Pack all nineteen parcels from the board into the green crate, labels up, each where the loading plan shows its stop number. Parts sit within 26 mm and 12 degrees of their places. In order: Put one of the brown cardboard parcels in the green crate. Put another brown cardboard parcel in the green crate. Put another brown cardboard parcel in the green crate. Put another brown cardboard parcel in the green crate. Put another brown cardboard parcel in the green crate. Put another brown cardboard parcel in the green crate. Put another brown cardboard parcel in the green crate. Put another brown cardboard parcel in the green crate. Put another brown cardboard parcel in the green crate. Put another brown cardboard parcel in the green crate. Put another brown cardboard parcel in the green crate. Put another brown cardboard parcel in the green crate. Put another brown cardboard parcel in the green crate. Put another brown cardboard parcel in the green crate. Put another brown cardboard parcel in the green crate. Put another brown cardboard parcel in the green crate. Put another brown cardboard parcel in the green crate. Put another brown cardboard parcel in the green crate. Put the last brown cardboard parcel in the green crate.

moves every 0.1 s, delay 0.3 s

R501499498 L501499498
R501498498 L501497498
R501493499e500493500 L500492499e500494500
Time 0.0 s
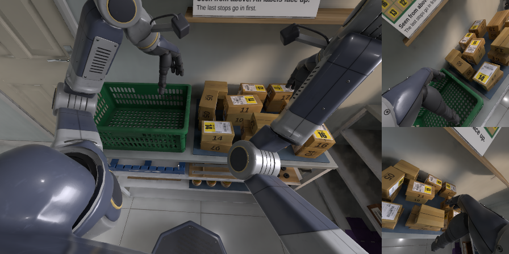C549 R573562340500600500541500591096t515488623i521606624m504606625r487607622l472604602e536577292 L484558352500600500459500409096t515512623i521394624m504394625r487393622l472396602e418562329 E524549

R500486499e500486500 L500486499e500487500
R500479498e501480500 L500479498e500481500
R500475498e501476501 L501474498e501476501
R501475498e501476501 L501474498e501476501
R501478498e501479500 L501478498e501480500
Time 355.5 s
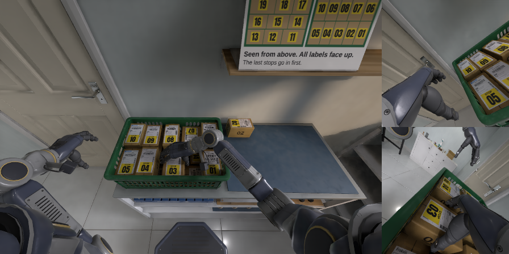C550 R480652327470595500405470500096t515486622i521605624m503608624r488609621l472603603e567627270 L403617320501597525500525403090t515506625i521401625m504401625r487401621l472400605e431631243 E500550

R502499499m500490501l500496502
Ri501501499m500494500r500495500l500496502
Ri501507498m500501500r500494500l500498501
R494500499t500499500i501506498m500502500r500498500l500499501
R486501499m500501500l500501500
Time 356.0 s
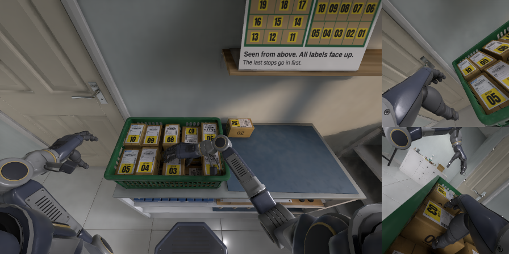C550 R482652327455589501411455501088t515494624i520595627m504599625r488603622l472600604e566629264 L403617320501597525500525403090t515506625i521401625m504401625r487401621l472400605e431631243 E500550

R481502499i500504498
R482502498
R489500499500500501500
Rt500502500
Rt500503500
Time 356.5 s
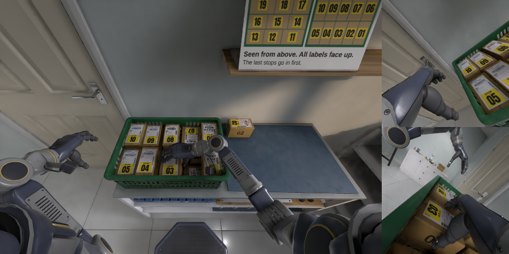C550 R475652326456590500410456501092t515492624i521597627m504600625r488600622l472599605e565628268 L403617320501597525500525403090t515506625i521401625m504401625r487401621l472400605e431631243 E500550

Rt499503501
R501498499t499503501
R504489499
R508479499t500503501
R514475503500502500500e508497502
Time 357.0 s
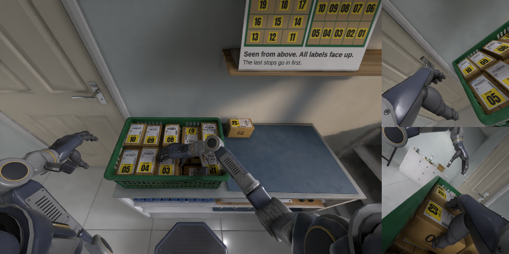C550 R474652327455589500411455501091t515492624i521597627m504600625r488600622l472599605e565628268 L403617320501597525500525403090t515506625i521401625m504401625r487401621l472400605e431631243 E500550

R519475507500505500500t500499500
R529480515499511500500
R537485522499516499500
R540488525499518499500
R540488526499518499500
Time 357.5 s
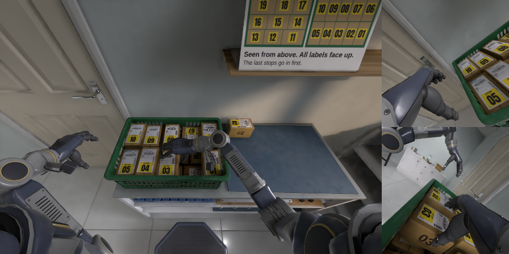C550 R481642329455589503411455506089t514494625i521597627m504600625r488600622l472599605e568628266 L403617320501597525500525403090t515506625i521401625m504401625r487401621l472400605e431632243 E500550

R540489526499518499500
R540489526499518499500
R539488526499518499500
R539488526499518499500
R539488526499518499500e510496505
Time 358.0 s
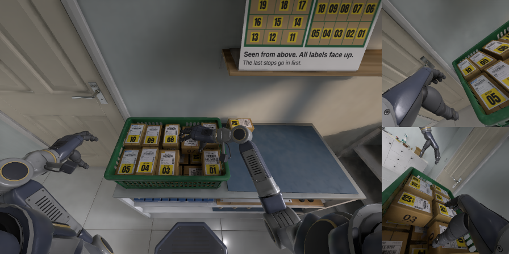C550 R502635344459590515418457536090t514494625i521597627m504600625r488600622l472599605e569629262 L403617320501597525500525403090t515506625i521401625m504401625r487401621l472400605e431632243 E500550

R540488526499518498500
R539489525499518498500
R539489526499518499500
R539488526500518499500
R539488526500518499500
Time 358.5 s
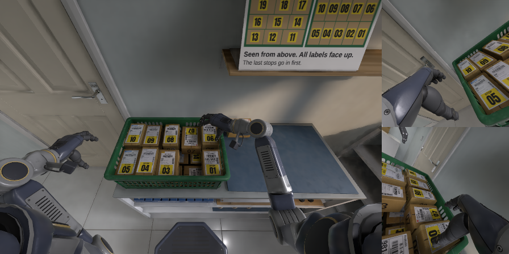C550 R526629361470592526436460565090t514494625i521597627m504600625r488600622l472599605e574627265 L403617320501597525500525403090t515506625i521401625m504401625r487401621l472400605e431632243 E500550

R539488526499518499500
R539488526499518498500
R539488526499518498500
R538489526499518499500
R538490526499518499500e510487517
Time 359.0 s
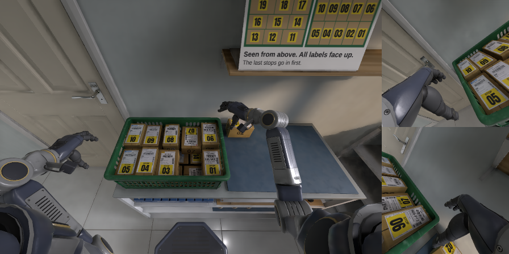C550 R546623374480592532458462582090t514494625i521597627m504600625r488600622l472599605e578623271 L403617320501597525500525403090t515506625i521401625m504401625r487401621l472400605e431632243 E500550

R538494526498518498500t501498499m500502500r500503500l500503499e510486518
R536505525495517498500
R530519522492515498500m500502500
R521534516489510498500
R511545509487505499500t500499500
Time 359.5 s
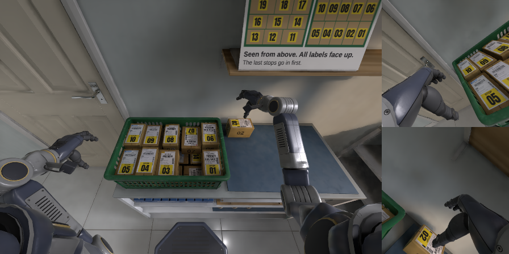C550 R567619389494594533487466593091t515493624i521598627m504601625r488602622l472601604e583615281 L403617320501597525500525403090t515506625i521401625m504401625r487401621l472400605e431632243 E500550

R504551504486502499500
R500550501487501499500
R499541500489500500500
R500530500492500500500
R500516499496500500500
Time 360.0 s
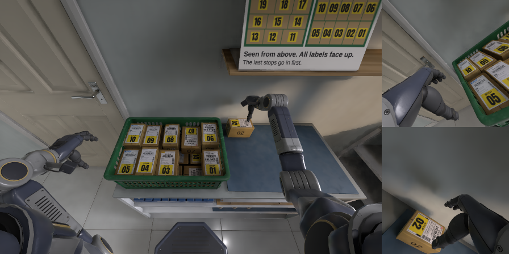C550 R575641395499599511499489599094t515491624i521598627m504602625r488603622l472602604e581611289 L403617320501597525500525403090t515506625i521401625m504401625r487401621l472400605e431631243 E500550

hold
hold
hold
hold
hold
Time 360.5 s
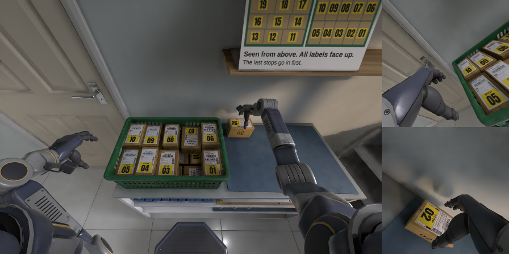C550 R575652395499600501499499600094t515491624i521598627m504602625r488603622l472602604e579610291 L403617320501597525500525403090t515506625i521401625m504401625r487401621l472400605e431631243 E500550

hold
R499499499
hold
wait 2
R500508499
R501516499500500499500
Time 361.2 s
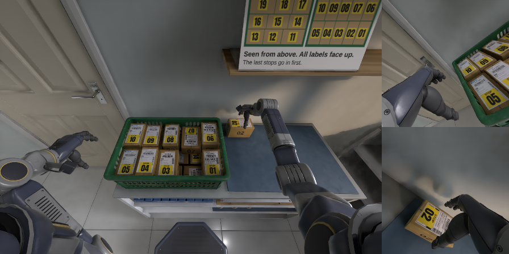C550 R575652395499600501499499600094t515491624i521598627m504602625r488603622l472602604e579610291 L403617320501597525500525403090t515506625i521401625m504401625r487401621l472400605e431631243 E500550

R500519499
R500516500
R500510499500500500500
Ri500505498
hold
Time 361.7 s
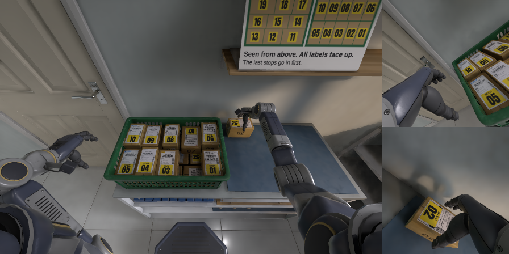C550 R575659395500600501499499600094t515491624i521598627m504602625r488603622l472602604e578610291 L403617320501597525500525403090t515506625i521401625m504401625r487401621l472400605e431631243 E500550

Rt500506500i500506498m500495500r500497500l500501500
Rt500507500r500496500
Rt500506500i500504499m500495500r500496500l500499500
Rt500506500m500495500r500496500l500496502
Rt500507500m500495500r500496500l500495502
Rt500506501i500499500m500499500
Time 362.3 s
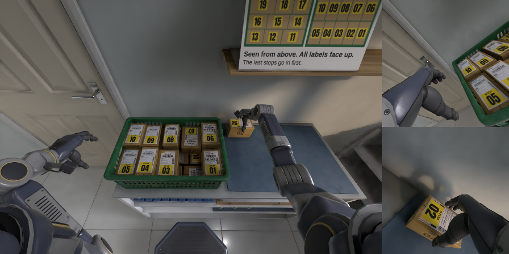C550 R575660395500600501499499600087t515497624i521601626m504598625r488600622l472602604e578611291 L403617320501597525500525403090t515506625i521401625m504401625r487401621l472400605e431631243 E500550

Rt500516501i500493502m500496500
Rt501526500i500488503m500493500r500497500
Rt501528499i500488503m500491500l499503499
Rt500528498i500489502m500489500r500495500l499502499
hold
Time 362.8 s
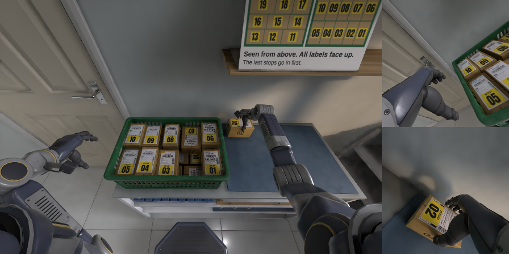C550 R575661395500600500499500600082t516501624i521600626m504597625r488597622l473593608e578611291 L403617320501597525500525403090t515506625i521401625m504401625r487401621l472400605e431631243 E500550

hold
Rr500495501
R500497499
R500487499501500500500e505498499
R500474499503500500500e507498497
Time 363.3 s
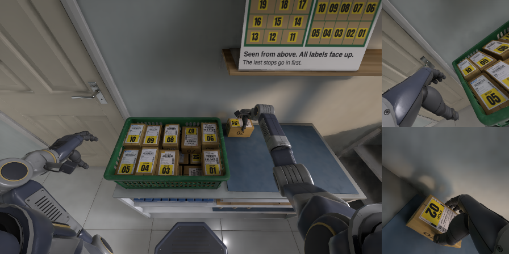C550 R575661395500600500499500600080t516502624i521598626m504596625r487596621l472595607e578611291 L403617320501597525500525403090t515506625i521401625m504401625r487401621l472400605e431631243 E500550

R500459498507500500500
R500449497510500500500
R500444496511500500500
R499444496512500500500
R497447495511499500500
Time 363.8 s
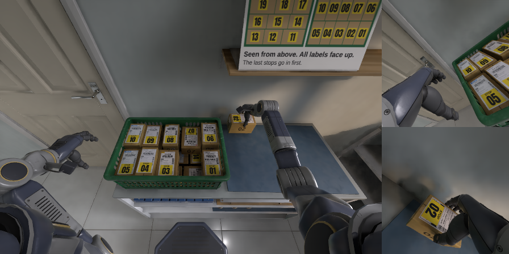C550 R575645395500600510499490600080t516502624i521598626m504597625r487596622l472595607e581612287 L403617319501597525500525403090t515506625i521401625m504401625r487401621l472400605e431631243 E500550

R493448493510496500500
R486453486508491499500e508498496
R478460478506487498500e509499495
R472473474502484498500
R470484473499482498500t498527498m501489500r501496500
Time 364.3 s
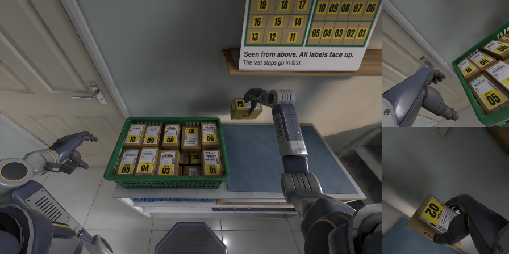C550 R572617392499596529493471596080t516502624i521598626m504596625r487596622l472595607e583613284 L403617320501597525500525403090t515506625i521401625m504401625r487401621l472400605e431631243 E500550

R469491473498481497500
R469495473497482497500
R469496473496482497500
R469496473496482497500
R469496473497482497500
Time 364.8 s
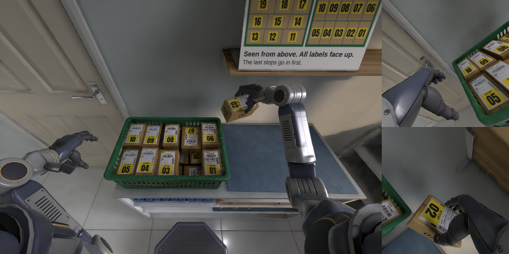C550 R556609378495596528462473588080t515502624i521598626m504597625r488597621l472595607e585613282 L403616320501597525500525403090t515506625i521401625m504401625r487401621l472400605e431631243 E500550

R469496473497482497500
R469496473496482497500
R469495473496482497500e501494507
R469496473497482497500e500493508
R469496473497482497500t500527499i499491502r500494501e498494509
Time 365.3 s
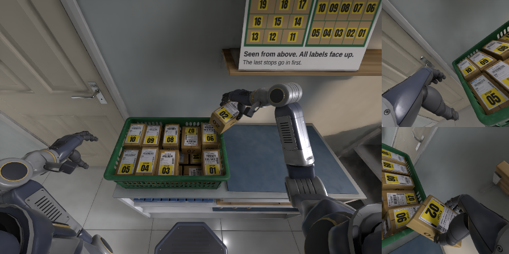C550 R539607364493598519433481572080t515502624i521598626m504597625r488597621l472595607e585612284 L403616320501597525500525403090t515506625i521401625m504401625r487401621l472400605e431631243 E500550

R469496473496482497500
R470495473496483497500
R470495473497482497500
R469496473497482498500
R469497473496483498500
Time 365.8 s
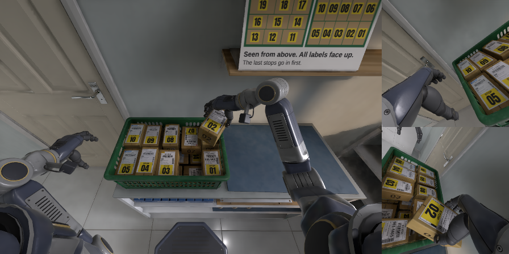C550 R522606349495599511412490546081t515501624i521598627m504596625r488596622l472595607e583609289 L403617320501597525500525403090t515506625i521401625m504401625r487401621l472400605e431632243 E500550

R469499473496483497500t501529498m500491500r500496500
R470506473497482497500
R471516474497483497500
R477530479498487498500
R484539486498491499500e495516487
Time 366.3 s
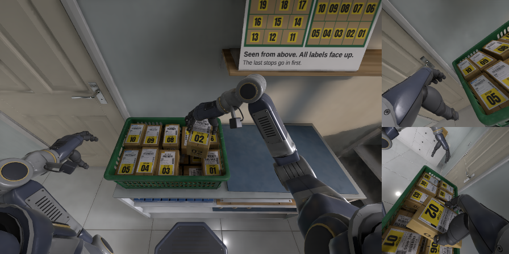C550 R506607335498600503401497514081t515501625i520598626m504596625r487596622l472595607e577606296 L403617320501597525500525403090t515506625i521401625m504401625r487401621l472400605e431632243 E500550

R492537492499495500500e499515485
R499529497
R501516498
hold
hold
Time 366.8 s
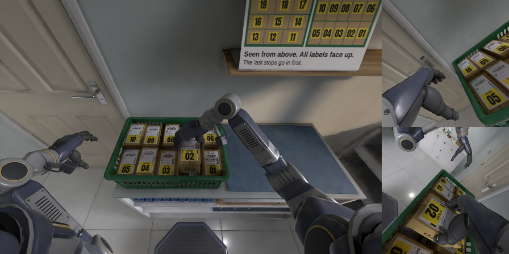C550 R498625328500600500400500499081t515502625i520599626m504596625r487596622l472595607e574613290 L403617320501597525500525403090t515506625i521401625m504401625r487401621l472400605e431631243 E500550

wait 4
R501498499
hold
Rt499528498i500491502m501490500r501495501
R501499499
R501500498
R502508496497499500500
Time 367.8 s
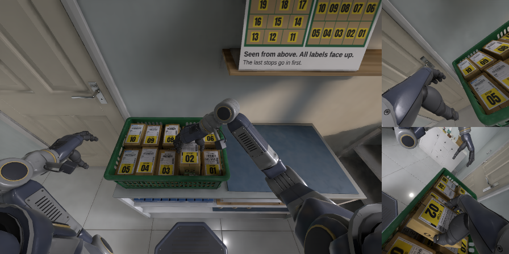C550 R498626328500600500400500499081t515502625i520599626m504596625r487596622l472595607e574614289 L403617320501597525500525403090t515506625i521401625m504401625r487401621l472400605e431631243 E500550

R502516494495499500500
R502524495
R501528498
R500529499500500501500
R500528499
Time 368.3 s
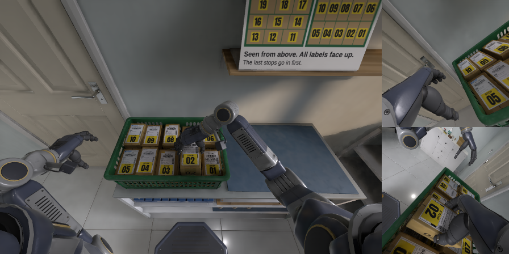C550 R499631327500600496400500498081t515502625i521599626m504596625r488596622l472595607e574617285 L403617320501597525500525403090t515506625i521401625m504401625r487401621l472400605e431631243 E500550

R501522499
R501514499
R501506498
hold
R500499499
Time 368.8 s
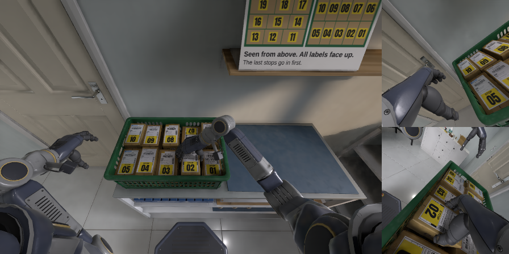C550 R499646327499600495400499499081t515502624i521599626m504596625r488596622l472595607e572622278 L403617320501597525500525403090t515506625i521401625m504401625r487401621l472400605e431631243 E500550

hold
R500500499t500521500i499493502m500492500r500497500
Rt500507500i500498500m500497500r500499500
Rt500499500i500501500m500501500r500501500l500501500
Rt500498500i500502499m500503500r500502500
Rt500498500i500504499m500504500r500504500l500502499
Rr500502500l500503499
Rm500501500r500501500
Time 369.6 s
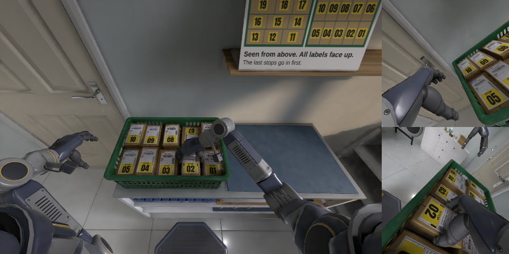C550 R499647327499600496400499499085t515498624i521599626m504597625r488597622l472596607e572622278 L403617320501597525500525403090t515506625i521401625m504401625r487401621l472400605e431631243 E500550

Rt500496500i500502499l500505498
Rr500501500l500506497
Ri500499500l500504498
hold
hold
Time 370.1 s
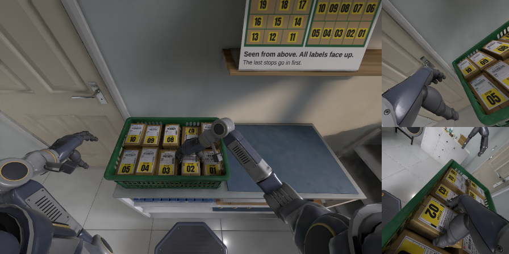C550 R499647327499600496400499499091t515494624i521601626m504600625r488600622l473600605e572622278 L403617320501597525500525403090t515506625i521401625m504401625r487401621l472400605e431631243 E500550

Ri500503499
R502498499
R502488499i501504499
R503476499500501500500
R512469498501505500500i500502499e509494504
R523468497502511501500i500498500l500499501
R533476496502515502500
